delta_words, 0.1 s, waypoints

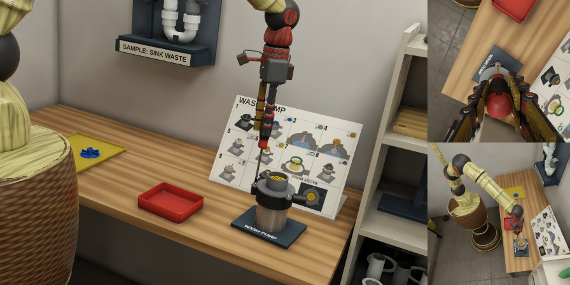R 171 371 1127, 0 100 0, -8 0 100, 30. Base. Camera 666, 4 36 93, 99 -11 0

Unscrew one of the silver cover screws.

R left 1 down 2 near 1 ccw 19 close 9 B500499500
